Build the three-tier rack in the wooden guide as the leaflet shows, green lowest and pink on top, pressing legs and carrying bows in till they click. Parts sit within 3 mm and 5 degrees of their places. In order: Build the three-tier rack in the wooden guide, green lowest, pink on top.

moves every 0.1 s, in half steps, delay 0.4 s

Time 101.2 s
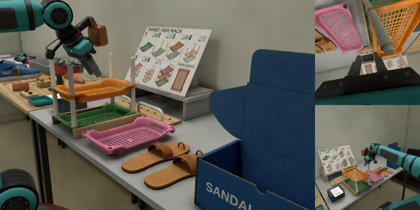C517 R451550495537584538432497573035

R586588427496502507497
R582590423
R580590424497502506500
R574592427496502504500
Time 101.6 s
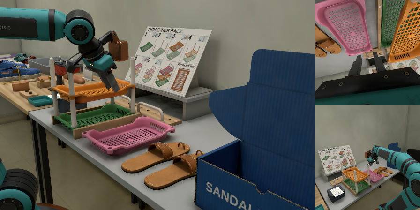C517 R467561487533587536432495574034

R567590431496502504500
R552578445
R536560460
R519536479497500500500
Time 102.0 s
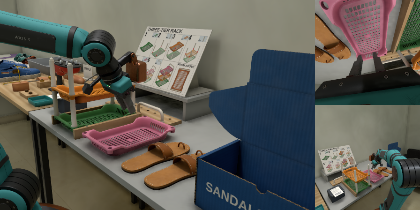C517 R481576475530588536433493574031

R506518490
hold
hold
hold
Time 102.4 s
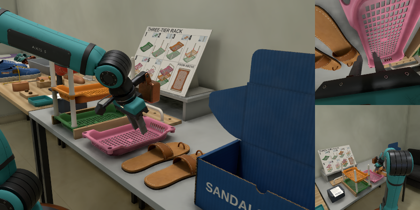C517 R490589466529589534434493575031

hold
hold
hold
hold
R497496497
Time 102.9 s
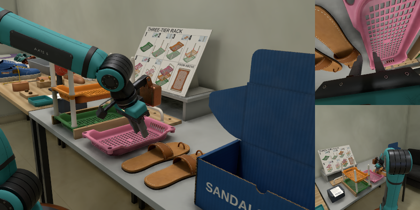C517 R490590466529590534434493575031

hold
R497496497
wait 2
R497514500
R496532502
R495548503
R495552503
R495546503
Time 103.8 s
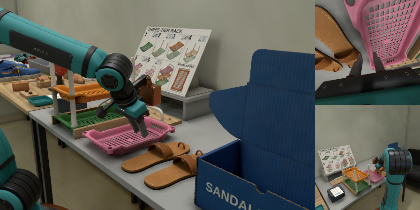C517 R490590465529590534434493575031

R496538502
R496524502
hold
hold
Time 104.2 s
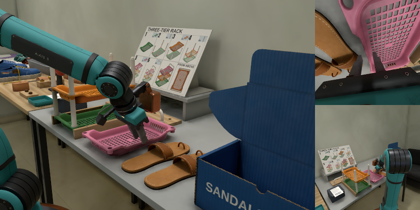C517 R490596466529590534434493575031

hold
R499498499500500500469
hold
hold
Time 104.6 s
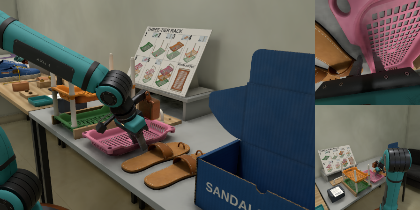C517 R489602466529590534434493575031

hold
R499498499500500500500
R499500499
hold
hold
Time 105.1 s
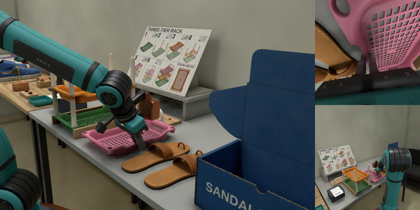C517 R489602466528590534434493575009

R499496499501500501500
R499490499506500505500
R498484499511500509500
R498482499514500512500
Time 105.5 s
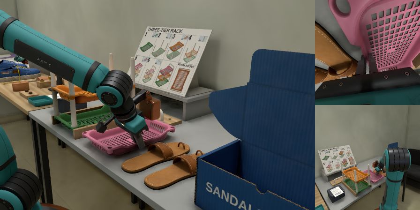C517 R489601466527590535434491575009

R498482499514500512500
R498482499514498512500
R500482497514498512500
R500480497515500513500
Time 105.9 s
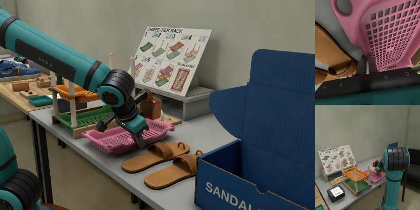C517 R489600467525589538434486574007

R499478499516500515500
R497472500516500515500
R497448500
R497420500506500505500
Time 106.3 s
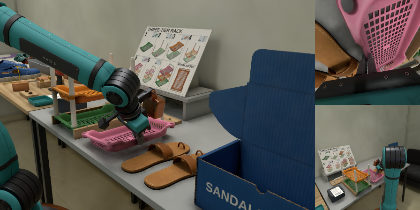C517 R489597466518587546435475572004

R496390502
R495370503
R492360506
R491358508
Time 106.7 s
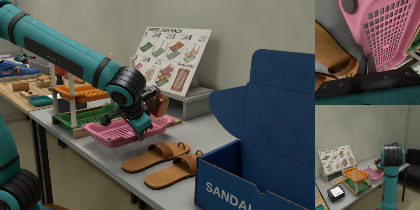C517 R489593466511584553438465570004

R488358511
R484358512
R480360517
R474362523
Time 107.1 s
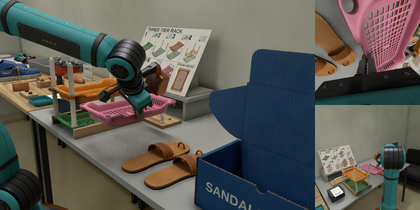C517 R489574467511584553438464570004

R468370533
R460382542
R448402556
R436422569
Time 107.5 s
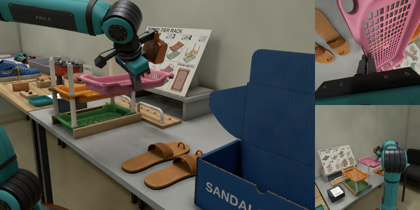C517 R486550469511584553438464570004

R422448586
R414470595
R409492601
R409504601
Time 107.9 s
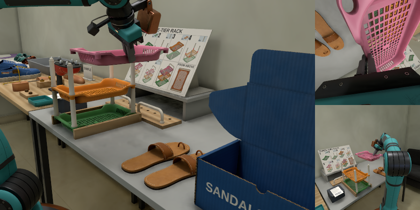C517 R481531475511584553438464570004

R414514595
R421522587
R435528571
R451534556
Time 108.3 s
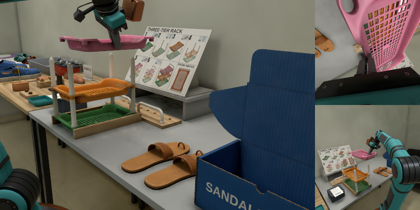C517 R468524490511584553438464570004

R470540535503500500500
R484546518
R495548506
R499544501
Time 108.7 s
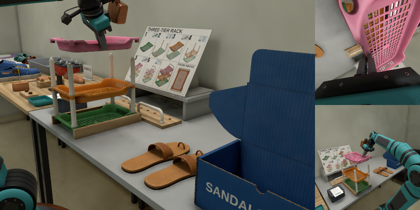C517 R454528505511584553438464570004

R500530500
hold
hold
R499500499
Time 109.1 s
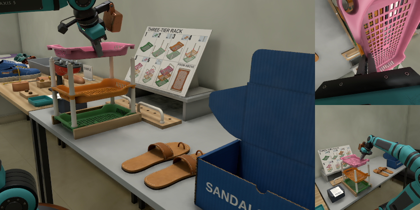C517 R451535509511584554438464570004

hold
hold
hold
hold
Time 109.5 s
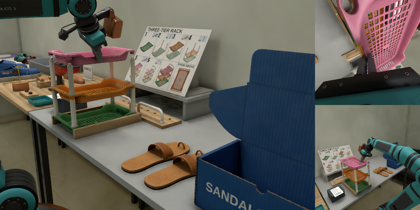C517 R451539509511584553438464570004

R500500500501500501500
R500504503
R500508503
R500510503501500501500
R500512500
R500512500
R500512500
R500512500
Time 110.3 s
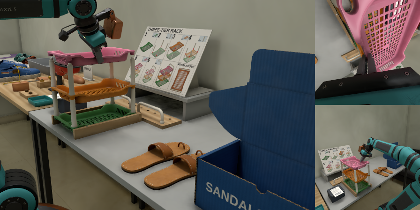C517 R451539510511584554438463570004

R500512500
R499512499
hold
hold
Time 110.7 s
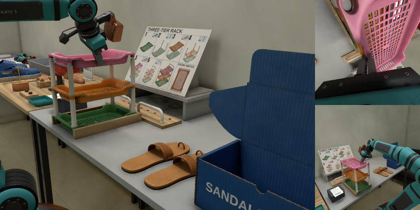C517 R451542510510583554439462569004

R500498500
hold
hold
hold
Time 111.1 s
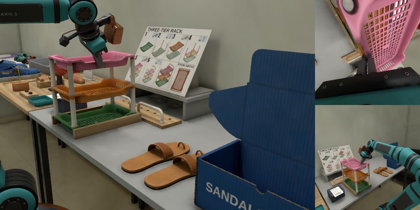C517 R451543510510583554439463569004

hold
hold
R500498500500500500522
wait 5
R502486494
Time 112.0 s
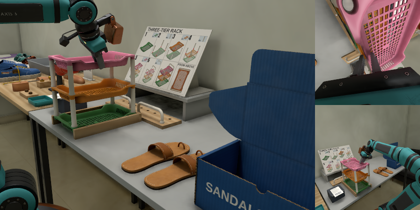C517 R451543510510583554439463569027

R506470490
R513452485
R517442483500502500500
R523450486497506503500
R528464490496512507500
R537484497495522512500
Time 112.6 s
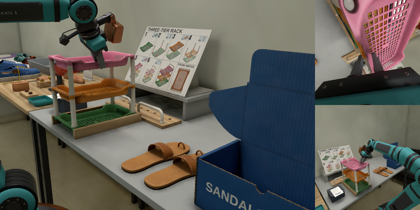C517 R451542509510583554439463569026

R546498501493530515500
R552508507491536518500
R558516510490540522500
R558522515489542523500
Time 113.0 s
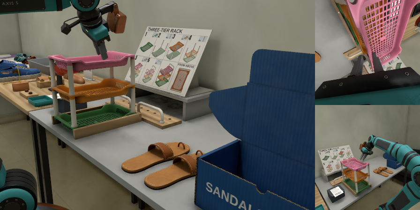C517 R454534507511584553441462571026

R560528518489544523500
R558532523489544522500
R555536525489544522503
R551540530489542522500
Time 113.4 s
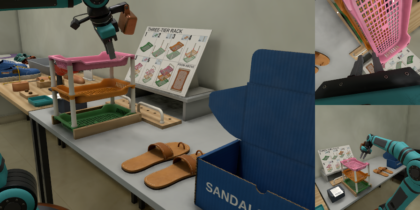C517 R463534508512587547460461583026

R548544531489542523500
R548546533488542523500
R544546536488544522500
R543548537488544523500
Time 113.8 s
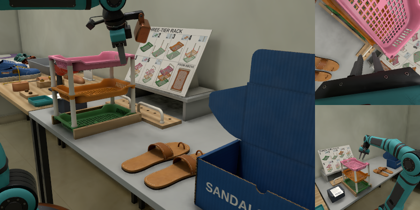C517 R473539511510592539487463592029

R540550538489544522500
R538552538489542523500
R534552542490542522503
R531554542489542521500
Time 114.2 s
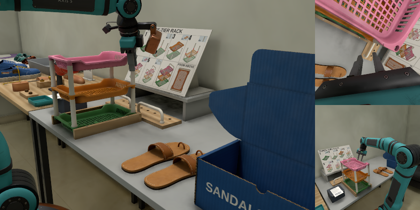C517 R481547517506595530515469594029

R530558541489542523500
R526562538489542522500
R523566535490540521500
R517566530491536519500
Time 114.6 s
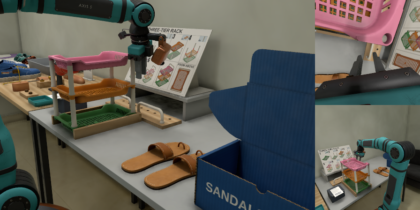C517 R488556523500597523541479589032

R513566525493532516500
R508556517495524513500
R504544513497516508500
R500526506499508504500
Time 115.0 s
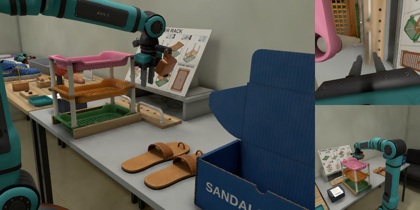C517 R492566530493598518563491577032

R500512503499504502500
hold
hold
hold
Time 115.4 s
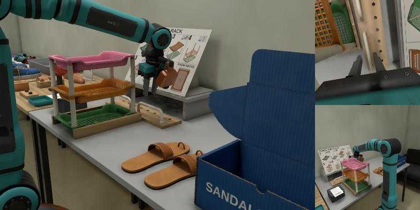C517 R494576534487598516575499566032

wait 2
R498516499
R500536497
R500554497
R497558497
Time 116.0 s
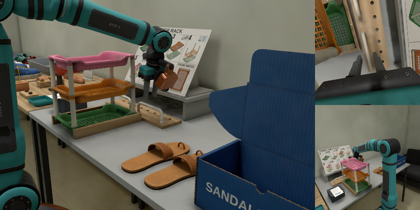C517 R494578534487598516576500565032

R498552499
R498544499
R498528499
R498514499
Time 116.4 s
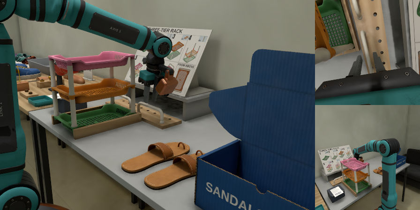C517 R495584534487598516576500565032

hold
hold
R498498499500498500468
hold
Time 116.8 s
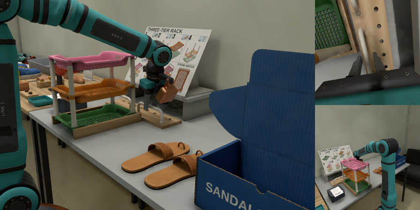C517 R495591534486598516576500565032

hold
hold
hold
hold
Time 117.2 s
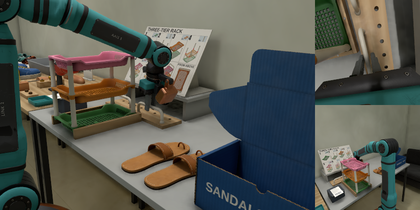C517 R495592534486598516576500565012

R498490499
R498482499
R498472499
R498462499
R501440498
R505416497
R508392497
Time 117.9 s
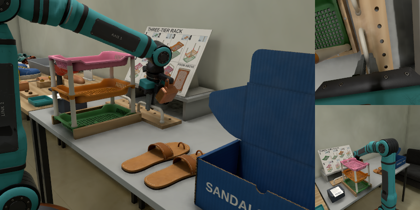C517 R495591534486598515576500566011

R510376498
R507366501502498501500
R500364506
R488366514
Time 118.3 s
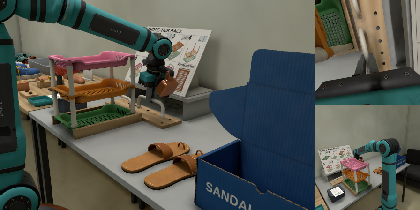C517 R495582534486598515576500565011

R475368523
R458376532
R444382539
R430394540
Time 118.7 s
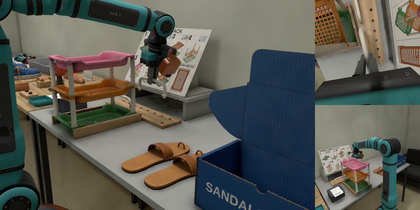C517 R496562534486598516575500566011

R420402539
R413416535
R411428531
R415448524
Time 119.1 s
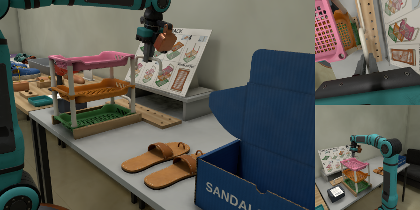C517 R491541539486598516575500566011

R423464518
R437484508
R454500504
R473504500
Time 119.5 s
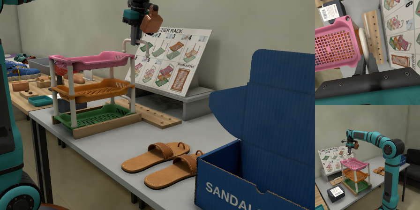C517 R478526545486598516575500566011

hold
R494500498
hold
hold
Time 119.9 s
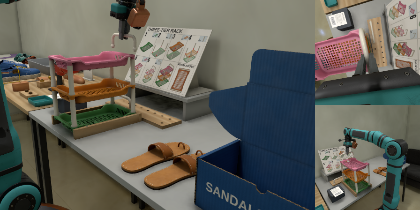C517 R467523547486598516575500566011

R498498499
hold
hold
R497500497500500497500
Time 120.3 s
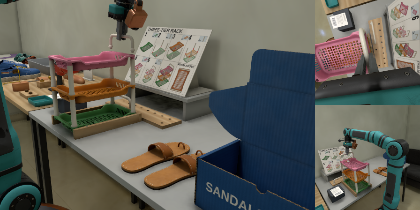C517 R465523547486598516575500566011

R496502499498500496500
R496506499
R497512497
R500516497
R500516497
R498520499
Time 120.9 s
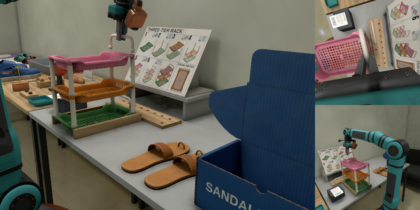C517 R465523547487598516575500566011

R496524499
R496522499
R497524500
R497524500
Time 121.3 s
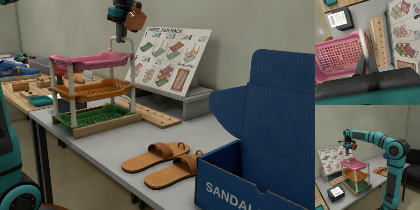C517 R465526547487598515575499566011

R497522500
R497510500
R498496499
R498494499
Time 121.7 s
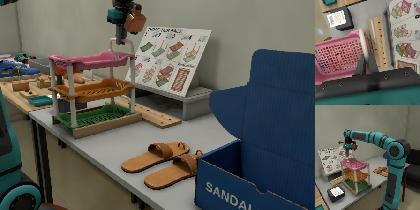C517 R465527547488598516575499566011

hold
hold
hold
hold
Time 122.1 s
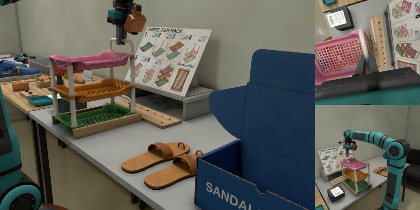C517 R465528547488598516575499566011

hold
hold
hold
hold
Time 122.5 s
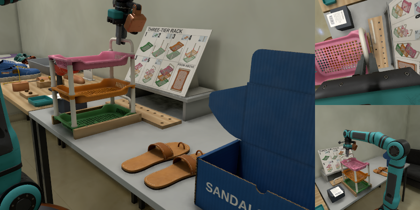C517 R465527547488598515575499566011

R497496497
hold
hold
R497498497500500500521
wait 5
R500482497
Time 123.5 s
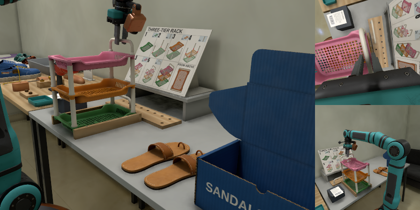C517 R464527547488598515575499566032

R500466500
R501454511495498496500
R502452525490498494500
R506464545481498488500
R509480562475498486500
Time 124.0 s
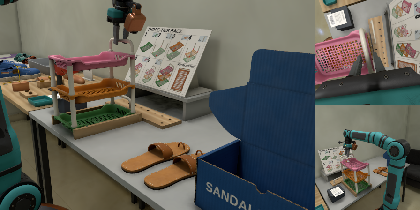C517 R464526547488598515575499566032

R511506577469498483500
R510530584466498481500
R508558586464498478500
R504578582462498476500
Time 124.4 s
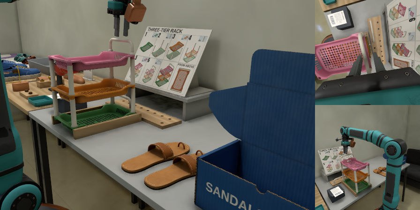C517 R465519552492599509574500567032

R501594574462498476500
R498604565461498478500
R494614551462498479500
R491622537465496479500
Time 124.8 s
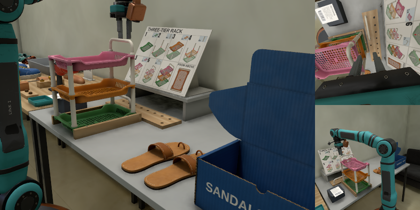C517 R467525566503599489574505567032

R487626515468496479500
R484630497471498482500
R483626480474498485500
R484620473478498489500
